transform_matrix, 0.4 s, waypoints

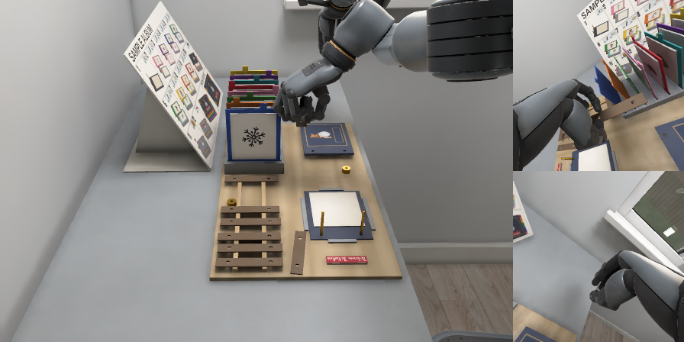R 521 -392 180, 1 -5 -100, 10 -99 5, 9, tips 17 34 123, 25 59 125, 6 60 124, -13 40 67. L 572 -78 139, 1 -1 -100, -96 -29 -1, 6, tips 17 -30 108, 25 -60 110, 6 -45 64, -14 -43 57. Base. Camera 551 816 582, 10 -84 -53, -99 -11 -1
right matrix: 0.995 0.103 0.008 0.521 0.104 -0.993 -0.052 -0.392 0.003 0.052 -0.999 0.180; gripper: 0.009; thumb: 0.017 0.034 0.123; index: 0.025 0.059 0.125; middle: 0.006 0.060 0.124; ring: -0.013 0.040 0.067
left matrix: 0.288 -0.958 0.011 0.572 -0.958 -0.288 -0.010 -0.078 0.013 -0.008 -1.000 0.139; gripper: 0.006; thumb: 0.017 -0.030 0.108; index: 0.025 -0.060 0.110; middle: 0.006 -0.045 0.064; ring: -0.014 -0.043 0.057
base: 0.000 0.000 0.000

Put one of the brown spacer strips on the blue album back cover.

right matrix: 0.995 0.102 0.008 0.521 0.103 -0.993 -0.055 -0.391 0.002 0.055 -0.998 0.180; index: 0.025 0.060 0.125; ring: -0.013 0.040 0.066
left matrix: 0.009 -1.000 0.002 0.563 -1.000 -0.009 -0.005 -0.047 0.005 -0.002 -1.000 0.152; gripper: 0.000; thumb: 0.019 -0.042 0.103; index: 0.024 -0.049 0.104; ring: -0.013 -0.043 0.057
